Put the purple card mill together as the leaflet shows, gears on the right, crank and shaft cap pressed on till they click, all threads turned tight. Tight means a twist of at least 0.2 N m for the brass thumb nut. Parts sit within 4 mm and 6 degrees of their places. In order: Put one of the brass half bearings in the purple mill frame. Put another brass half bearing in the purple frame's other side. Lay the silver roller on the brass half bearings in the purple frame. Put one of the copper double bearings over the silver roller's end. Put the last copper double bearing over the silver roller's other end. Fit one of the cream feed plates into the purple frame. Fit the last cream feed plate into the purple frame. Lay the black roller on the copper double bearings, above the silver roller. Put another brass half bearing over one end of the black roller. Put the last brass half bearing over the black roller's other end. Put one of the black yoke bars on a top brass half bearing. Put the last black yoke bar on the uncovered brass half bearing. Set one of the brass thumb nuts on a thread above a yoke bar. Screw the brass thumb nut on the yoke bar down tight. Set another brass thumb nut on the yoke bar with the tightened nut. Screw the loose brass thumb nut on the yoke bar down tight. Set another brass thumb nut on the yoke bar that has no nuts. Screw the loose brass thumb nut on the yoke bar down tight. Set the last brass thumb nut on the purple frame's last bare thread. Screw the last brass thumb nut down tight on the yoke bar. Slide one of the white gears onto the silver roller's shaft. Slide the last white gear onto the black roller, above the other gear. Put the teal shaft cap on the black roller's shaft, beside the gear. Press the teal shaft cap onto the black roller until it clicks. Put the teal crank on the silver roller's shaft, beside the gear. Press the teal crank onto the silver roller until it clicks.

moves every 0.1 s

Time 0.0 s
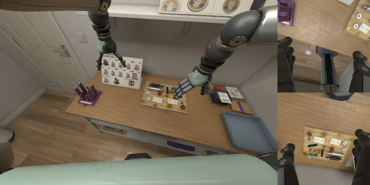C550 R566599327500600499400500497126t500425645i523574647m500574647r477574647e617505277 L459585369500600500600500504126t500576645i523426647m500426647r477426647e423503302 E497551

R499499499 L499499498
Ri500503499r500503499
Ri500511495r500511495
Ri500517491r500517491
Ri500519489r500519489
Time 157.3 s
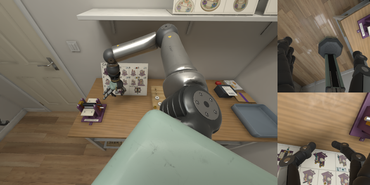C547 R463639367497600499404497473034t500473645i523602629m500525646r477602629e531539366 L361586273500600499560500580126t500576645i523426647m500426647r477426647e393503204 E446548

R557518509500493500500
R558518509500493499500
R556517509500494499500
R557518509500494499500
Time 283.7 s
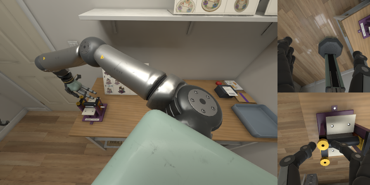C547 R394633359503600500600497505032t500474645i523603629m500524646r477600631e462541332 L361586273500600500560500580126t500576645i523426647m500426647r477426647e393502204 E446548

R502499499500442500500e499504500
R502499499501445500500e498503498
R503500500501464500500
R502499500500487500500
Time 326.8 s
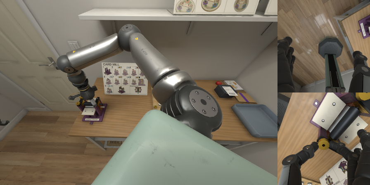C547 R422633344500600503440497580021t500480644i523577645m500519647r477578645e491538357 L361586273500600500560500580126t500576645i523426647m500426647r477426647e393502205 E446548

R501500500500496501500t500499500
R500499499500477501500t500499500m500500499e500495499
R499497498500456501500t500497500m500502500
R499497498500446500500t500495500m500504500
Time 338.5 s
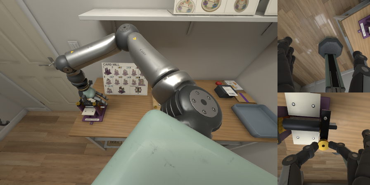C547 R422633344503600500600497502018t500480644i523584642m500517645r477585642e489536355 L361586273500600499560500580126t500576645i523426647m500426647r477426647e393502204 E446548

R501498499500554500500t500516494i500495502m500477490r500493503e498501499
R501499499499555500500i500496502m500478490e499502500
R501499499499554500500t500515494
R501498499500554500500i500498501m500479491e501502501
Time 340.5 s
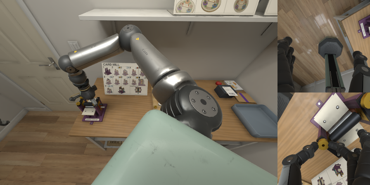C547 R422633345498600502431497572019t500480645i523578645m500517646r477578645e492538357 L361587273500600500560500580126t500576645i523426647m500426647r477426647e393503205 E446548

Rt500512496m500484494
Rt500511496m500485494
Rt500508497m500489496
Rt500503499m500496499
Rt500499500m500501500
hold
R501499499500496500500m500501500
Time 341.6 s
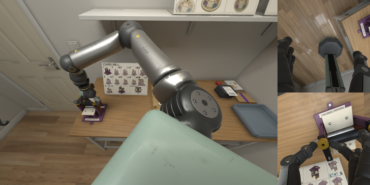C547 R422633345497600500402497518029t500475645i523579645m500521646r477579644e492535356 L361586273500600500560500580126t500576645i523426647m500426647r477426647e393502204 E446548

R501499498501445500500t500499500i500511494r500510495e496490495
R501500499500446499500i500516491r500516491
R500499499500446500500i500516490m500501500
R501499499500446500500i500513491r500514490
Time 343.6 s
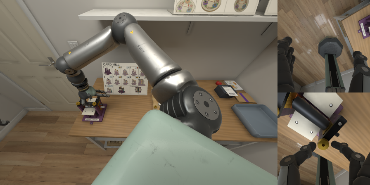C547 R422633345502600502569497572032t500474645i523602629m500524646r477602629e488528352 L361586273500600500560500580126t500576645i523426647m500426647r477426647e393502204 E446548

R501499500501447500500e499501500
R501499499501450500500
R501499499500468500500
hold
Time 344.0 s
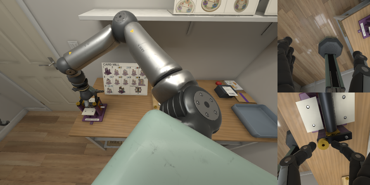C547 R422633345501600503518497598032t500474645i523602629m500524646r477602629e488527352 L361586273500600500560500580126t500576645i523426647m500426647r477426647e393503205 E446548

R501500500500499500500
hold
Rt500502500m500499500
R501499499t500505500m500496500
Rt500505500
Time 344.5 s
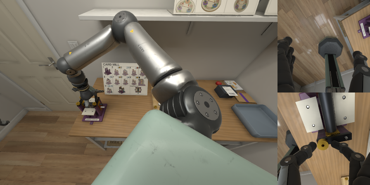C547 R422633345501600503518497598030t500476645i523602629m500523646r477602629e488527351 L361586273500600500560500580126t500576645i523426647m500426647r477426647e393503204 E446548

Rt500505500m500496500
Rt500503499m500497499
Rt500511496i500496503m500484494r500497503
R501499500500504500500t500519491i500494505m500473487r500494505
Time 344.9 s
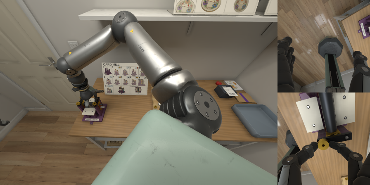C547 R422633345501600503518497598021t500479645i523602630m500518645r477602630e488527352 L361586273500600500560500580126t500576645i523426647m500426647r477426647e393503205 E446548

R502499500500523500500t500519492i500494505m500474488r500494505
R502499500500543501500t500520492i500494505m500475488r500494505
R502499500500551501500i500494505r500494505
R502499500500553500500i500493505m500475489r500494505
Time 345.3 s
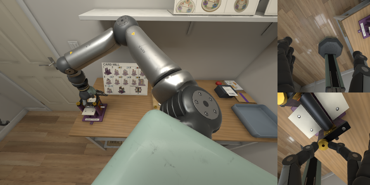C547 R422633345502600502566497575018t500480644i523595636m500516645r477595636e489531353 L361586273500600500560500580126t500576645i523426647m500426647r477426647e393503205 E446548

R501499500500554500500t500519492i500493504m500476489r500494504
R501499500500555500500i500493504
R502499500499554500500t500518493i500493504m500477490e499510502
R502499500499554500500t500517493i500493504m500478490e498501499
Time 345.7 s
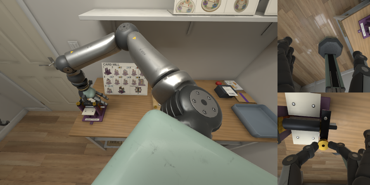C547 R422633344503600500600497502018t500480644i523586641m500516645r477586642e489536355 L361586273500600500560500580126t500576645i523426647m500426647r477426647e393502205 E446548

R501499500500554500500i500493504r500503498
R501499499500554500500i500494503m500479491e500504501
R501499500500554500500t500516494e500500500
R501499500500554500500
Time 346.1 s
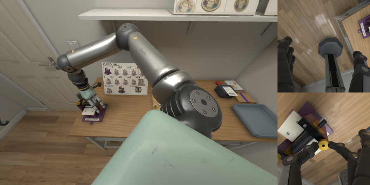C547 R422633344502600498570497428018t500481644i523579645m500516645r477585642e490536356 L361586273500600500560500580126t500576645i523426647m500426647r477426647e393502204 E446548

R501499500500554500500e502504502
R501499500500554500500t500515494i500499500m500479491e502500501
R501499500500554501500t500514495m500480492
R501499500500554501500e503502502
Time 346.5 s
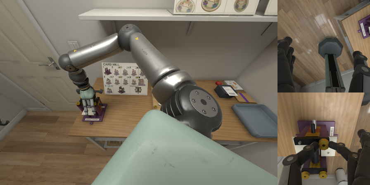C547 R422633344500600497495497400018t500481644i523578645m500517645r477586642e492538357 L361586273500600500560500580126t500576645i523426647m500426647r477426647e393502205 E446548

R501499500499553500500t500513495m500481492e500500500
R501499500499554500500t500512495
R501499500500554500500t500511496m500483493e499502500
R501499500500554500500e498499499
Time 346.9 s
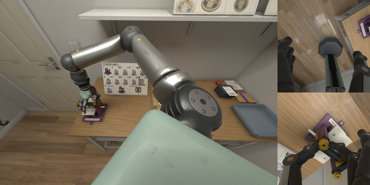C547 R422633344498600498424497435018t500481644i523578645m500517646r477586642e493539358 L361586273500600500560500580126t500576645i523426647m500426647r477426647e393502205 E446548

R500499500500554500500e498495498
R500499500500554500500
R501499500500555500500e497499498
R501499500500555501500e497498498
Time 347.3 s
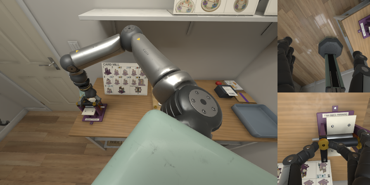C547 R422633345497600500401497512018t500481644i523578645m500517645r477586642e493538358 L361586273500600500560500580126t500576645i523426647m500426647r477426647e393502205 E446548

R501499500500554500500
R501499501500550500500e495507499
R501499501500531500500t500511496m500484494
hold
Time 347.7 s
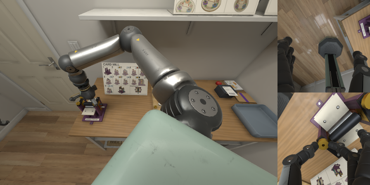C547 R422633345498600502430497571018t500480645i523578645m500516645r477586642e492539358 L361586273500600500560500580126t500576645i523426647m500426647r477426647e393502205 E446548

hold
hold
R501499500500500500500t500506498m500492497r500501499
Rt500501500m500499500r500501500
Rt500499500m500501500
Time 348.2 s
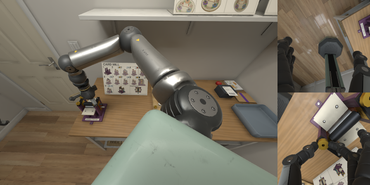C547 R422633345498600502431497573020t500479645i523578645m500517645r477584643e492539358 L361586273500600500560500580126t500576645i523426647m500426647r477426647e393502205 E446548

R501499500500496501500
R501499500500477501500t500499500m500501500
R501499499501456500500i500502499m500501500
R501499499501447500500t500497499m500504500r500499501e497489496
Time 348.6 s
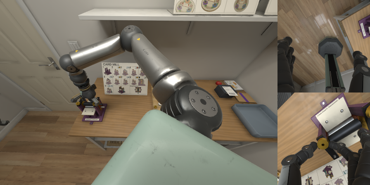C547 R422633345497600502411497546023t500477645i523578645m500518646r477586642e493538358 L361586273500600500560500580126t500576645i523426647m500426647r477426647e393502204 E446548

R500500498500446500500t500497499r500499501
R501499498500446500500r500500501
R501499499501445500500t500498500i500510495m500502500r500508495
R501499499501446500500i500514492m500502501r500507495e494489494
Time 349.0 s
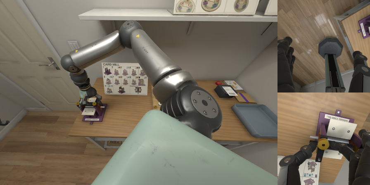C547 R422633344497600499406497465029t500475644i523581643m500522646r477586642e493534356 L361586273500600500560500580126t500576645i523426647m500426647r477426647e393502204 E446548

R501499499500447500500i500514492m500502501r500512491
R501498499500447500500i500512491r500509493
R501499499501446500500i500510493
R501499499501445500500i500508494m500501500e493497495
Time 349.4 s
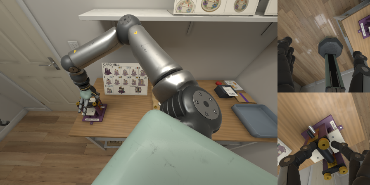C547 R422634344498600497461497408031t500474645i523597633m500524647r477594636e491529354 L361587273500600500560500580126t500576645i523426647m500426647r477426647e393503204 E446548

R502500499500446500500i500505496e494504498
R502500499500447500500
R501499499501447500500e492502496
R501499499501446500500i500503497e493503497
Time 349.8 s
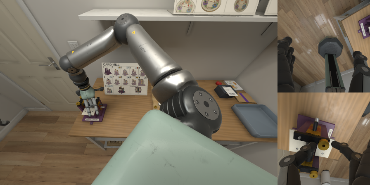C547 R422633344501600497540497409032t500474645i523600632m500524647r477595636e489529353 L361586273500600499560500580126t500576645i523426647m500426647r477426647e393503204 E446548

R501499499500446500500r500504497e495503498
R501499500500446500500
R501500500501446500500r500504497e494501497
R501499499501446500500r500504496
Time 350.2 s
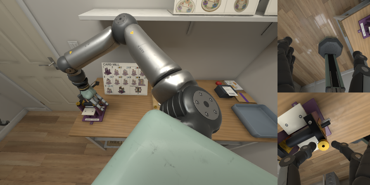C547 R422634345503600499594497467032t500474645i523600631m500524647r477598634e488529352 L361586273500600500560500580126t500576645i523426647m500426647r477426647e393502204 E446548

R501499499500446500500r500504496e497502499
R501499499500446500500
R501499500501446500500e499502500
R501499499501446501500
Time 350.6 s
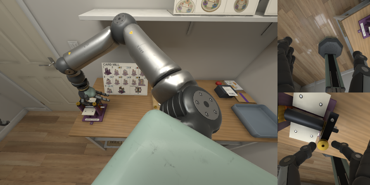C547 R422634345503600502588497547032t500474645i523600631m500524647r477597634e487529352 L361587273500600500560500580126t500576645i523426647m500426647r477426647e393503204 E446548

R501499499500446500500e500503501
R501499500500446500500
R501499500500450500500
R501499499501469500500r500504496
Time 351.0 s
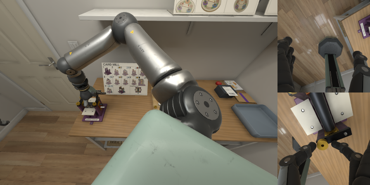C547 R422634345501600503528497596032t500474645i523600631m500524647r477597634e488528352 L361586273500600500560500580126t500576645i523426647m500426647r477426647e393503204 E446548

hold
R501499499500499500500
hold
Rr500504497
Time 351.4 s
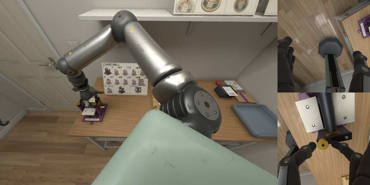C547 R422634345501600503519497598032t500474645i523600631m500524647r477597634e488527351 L361586273500600500560500580126t500576645i523426647m500426647r477426647e393503205 E446548

Rt500501500i500502498m500498500r500506495
Rt500504500m500495500
hold
Rt500504500m500495500
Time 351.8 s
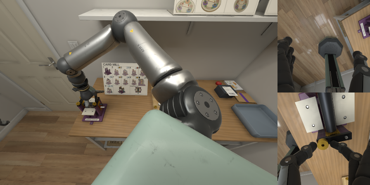C547 R422634345501600503520497598027t500477645i523600632m500521647r477602630e488527351 L361586273500600500560500580126t500576645i523426647m500426647r477426647e393503204 E446548

Rt500504500
Rt500506498i500502498m500490496r500499501
R501500500500504500500t500515494i500499501m500478490r500496503
R501500500500523500500i500496504m500478490r500492506
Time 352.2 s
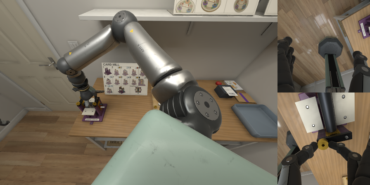C547 R422634345501600503522497598020t500479644i523599633m500516645r477601630e488527351 L361586273500600500560500580126t500576645i523426647m500426647r477426647e393503205 E446548

R501499500500543501500i500494505
R501498500500552501500t500516494i500493505m500477490r500494505
R501499500499553500500t500518492i500494505m500474487r500493505
R501499500499554500500
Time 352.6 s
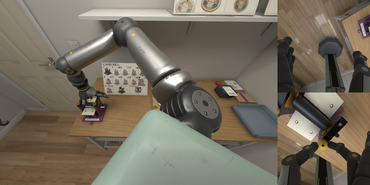C547 R422634345502600501581497559018t500479644i523592638m500516645r477594637e488533354 L361586273500600500560500580126t500576645i523426647m500426647r477426647e393503205 E446548

R501498499500554500500t500519492i500496503m500473487r500493504e498511502
R501498500500553500500i500498501m500474488r500493504
R501498500500554500500r500493504e499506501
R501498500500555500500r500493504e499502500
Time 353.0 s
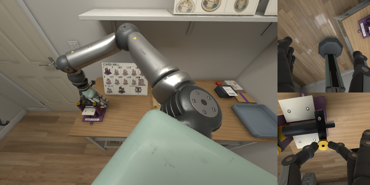C547 R422634344503600499598497481018t500480644i523586642m500516645r477585641e489536355 L361586273500600500560500580126t500576645i523426647m500426647r477426647e393502204 E446548

R501498500500555500500t500518493r500493503
R501499500500554500500e500501500
R501499500499554500500t500517494m500475489
R501498500500554500500t500516494m500476489r500499501e503506503
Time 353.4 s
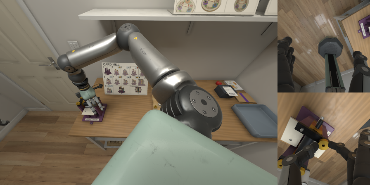C547 R422633344502600498562497421018t500480644i523584643m500516646r477578644e490537356 L361586273500600500560500580126t500576645i523426647m500426647r477426647e393502205 E446548

R501498500500554500500t500515494e502500501
R501499500500554500500t500514495m500477490
R501498500500554500500t500513495m500479491e502503502
R501498500500554501500t500512496m500480492e501497500
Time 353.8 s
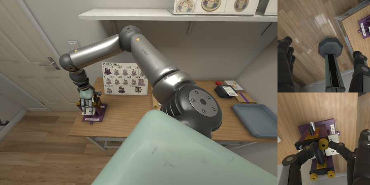C547 R422633344499600497474497404019t500480644i523584643m500517646r477578645e492539357 L361586273500600500560500580126t500576645i523426647m500426647r477426647e393502205 E446548

R501499500500553501500t500511496m500481492
R501498500499554500500m500482492e499503500
R501499500499554500500m500482493e498499499
R501499500500554500500t500510496m500483493e498500499
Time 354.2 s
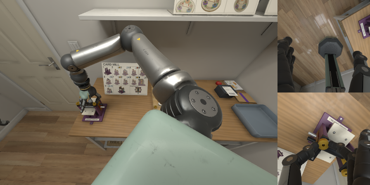C547 R422634344497600498412496453019t500480644i523584643m500517646r477578645e493538358 L361586273500600500560500580126t500576645i523426647m500426647r477426647e393502204 E446548

R501498500500554500500e497499498
R501499500500554500500e497498498
R501499500500554500500e495497497
R501498500499555500500
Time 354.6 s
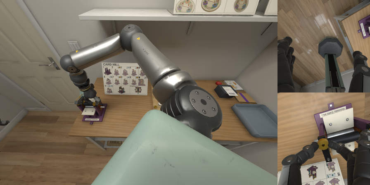C547 R422634345497600501405497533019t500480644i523584643m500517646r477578645e493538357 L361586273500600500560500580126t500576645i523426647m500426647r477426647e393502205 E446548

R501498500499551500500e496505499
R501499500500532500500t500512496m500482493
hold
Rt500514495m500481492
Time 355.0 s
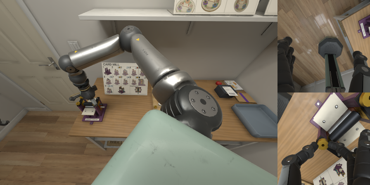C547 R422634345498600502432497573019t500479644i523584643m500516646r477578645e492539357 L361586273500600500560500580126t500576645i523426647m500426647r477426647e393502205 E446548

hold
Rt500510497i500503498m500486495
R501498500500501500500t500503499i500501499m500495499
Rt500499500i500501500m500501500
hold
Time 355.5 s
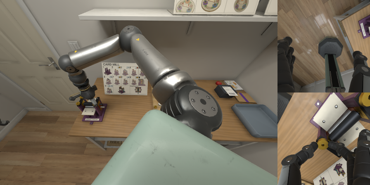C547 R422633345498600502432497573021t500478645i523583644m500517646r477578645e492539357 L361586273500600500560500580126t500576645i523426647m500426647r477426647e393502205 E446548

R501499500500496500500t500499500i500502499m500501500
R501499499500480500500m500501500
R501499499500463500500t500497500i500504498m500504500r500504498
R501500499500455501500t500496500m500505500e499493498
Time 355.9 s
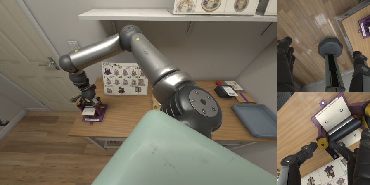C547 R422633345497600501413497550024t500476645i523585642m500519646r477578645e492538357 L361586273500600500560500580126t500576645i523426647m500426647r477426647e393502204 E446548

R501500498500454501500t500497500r500504498
R501499498501454500500i500507495m500503500r500510495
R501499499501454500500t500501500i500509494m500502500r500514492
R501498499500453500500t500501500i500514490r500513492e496490495
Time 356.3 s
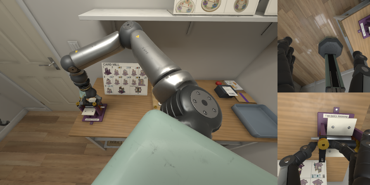C547 R422634344497600499402497482032t500474645i523589640m500523646r477589640e493535357 L361586273500600500560500580126t500576645i523426647m500426647r477426647e393503204 E446548

R501499499500456500500m500501500
R501500498501473500500i500506495r500505496
R501502499500491500500i500504497r500504497
Ri500504497r500504497
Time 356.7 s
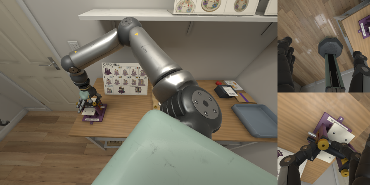C547 R422634344497600498418497443032t500474645i523596635m500524646r477597634e492532355 L361586273500600500560500580126t500576645i523426647m500426647r477426647e393503205 E446548

Rr500504497
Ri500504496r500504496
Ri500503497r500504496
Rt500502500m500499500r500503497
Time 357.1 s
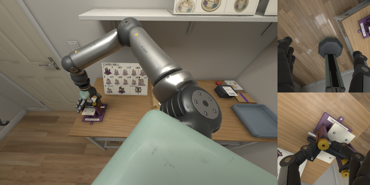C547 R422634344497600498418496443032t500474645i523601631m500524646r477601631e492532355 L361586273500600500560500580126t500576645i523426647m500426647r477426647e393503204 E446548

R501500498501500500500t500505500m500496500
hold
R501500499t500505500m500496500
Rt500499500m500496500
